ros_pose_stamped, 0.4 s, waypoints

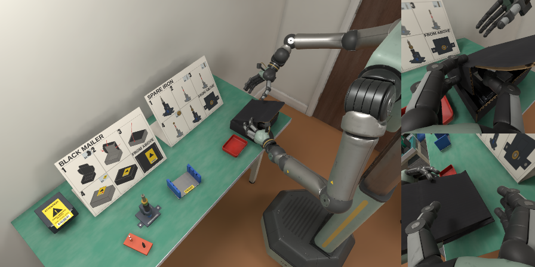R 575 -52 151, 5 79 -61, 91 -29 -30, 113, tips 0 -62 145, 23 60 146, 0 69 147, -23 60 146. L 474 96 112, 85 -50 -16, -52 -84 -15, 55, tips 0 28 145, 23 -9 147, 0 -45 147, -23 -20 145. Base. Camera 33 997 1232, 41 -47 -78, -75 -66 0
right_pose: {position: {x: 0.5753, y: -0.0518, z: 0.1511}, orientation: {x: -0.760, y: -0.474, z: -0.260, w: 0.360}}
right_gripper: {position: 0.1135}
right_thumb: {thumb_x: 0.0000, thumb_y: -0.0624, thumb_z: 0.1452}
right_index: {index_x: 0.0230, index_y: 0.0598, index_z: 0.1465}
right_middle: {middle_x: 0.0000, middle_y: 0.0688, middle_z: 0.1467}
right_ring: {ring_x: -0.0230, ring_y: 0.0598, ring_z: 0.1464}
left_pose: {position: {x: 0.4739, y: 0.0958, z: 0.1119}, orientation: {x: 0.720, y: -0.253, z: 0.635, w: 0.121}}
left_gripper: {position: 0.0546}
left_thumb: {thumb_x: 0.0000, thumb_y: 0.0278, thumb_z: 0.1446}
left_index: {index_x: 0.0230, index_y: -0.0091, index_z: 0.1473}
left_middle: {middle_x: 0.0000, middle_y: -0.0446, middle_z: 0.1468}
left_ring: {ring_x: -0.0230, ring_y: -0.0199, ring_z: 0.1450}
base: {forward: 0.0000, left: 0.0000, turn_left: 0.000}

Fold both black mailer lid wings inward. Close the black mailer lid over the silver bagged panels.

right_pose: {position: {x: 0.5870, y: -0.0349, z: 0.1311}, orientation: {x: -0.788, y: -0.427, z: -0.241, w: 0.372}}
right_gripper: {position: 0.1085}
right_thumb: {thumb_x: 0.0000, thumb_y: -0.0619, thumb_z: 0.1452}
right_index: {index_x: 0.0230, index_y: 0.0597, index_z: 0.1468}
right_middle: {middle_x: 0.0000, middle_y: 0.0655, middle_z: 0.1467}
right_ring: {ring_x: -0.0230, ring_y: 0.0612, ring_z: 0.1470}
left_pose: {position: {x: 0.4752, y: 0.0956, z: 0.1119}, orientation: {x: 0.720, y: -0.253, z: 0.635, w: 0.122}}
left_gripper: {position: 0.0543}
left_thumb: {thumb_x: 0.0000, thumb_y: 0.0278, thumb_z: 0.1445}
left_index: {index_x: 0.0230, index_y: -0.0088, index_z: 0.1469}
left_middle: {middle_x: 0.0000, middle_y: -0.0443, middle_z: 0.1468}
left_ring: {ring_x: -0.0230, ring_y: -0.0194, ring_z: 0.1448}
base: {forward: 0.0000, left: -0.0004, turn_left: 0.000}
